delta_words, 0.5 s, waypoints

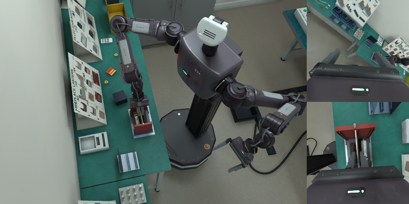R -44 1625 740, 9 91 -40, -98 0 -22, 13. L 344 1278 359, -68 70 -20, -58 -36 73, 110. Base. Camera 1748, 2 89 45, 100 -2 0

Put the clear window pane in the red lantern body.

R left 16 up 64 away 19 tipaway 6 cw 9 tipleft 8 L left 68 down 46 away 3 tipnear 9 cw 14 tipright 17 close 37 B500500500
